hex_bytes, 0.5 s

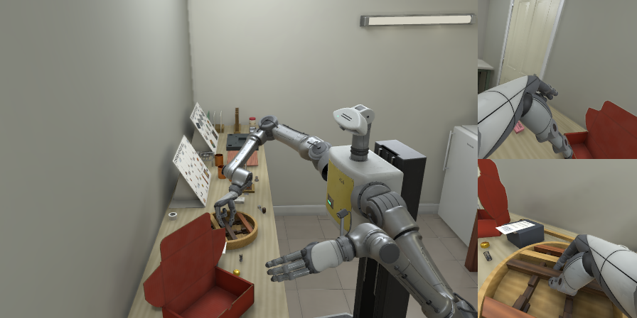R -72 907 1511, 9 84 -54, -94 -11 -33, 8, tips 16 33 134, 17 66 135, 7 48 70, -11 46 62. L 104 640 873, -78 50 36, 55 28 79, 104, tips 9 10 133, 25 -112 135, 6 -113 135, -11 -113 131. Base. Camera 948, -1 37 93, 100 2 0

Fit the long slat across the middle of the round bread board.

8027ED7F9800800800E8C7E77928177F5853813800800800800800800800800800800800800000800800800800800800800800800800800800800800800
